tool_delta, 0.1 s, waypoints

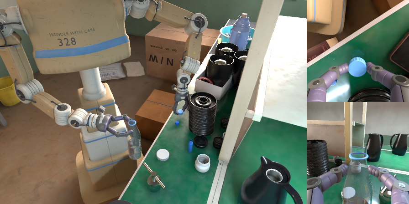R -105 651 630, 98 5 -19, -19 0 -98, 34, tips 0 -25 146, 0 25 146. L 138 828 920, 0 100 0, 82 0 57, 25, tips 0 20 145, 0 -22 146. Camera 861, -1 63 77, 100 2 0

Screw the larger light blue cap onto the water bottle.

R500500500500500500486t500521492i500469487 L499498491500500494485t500478490i500534483
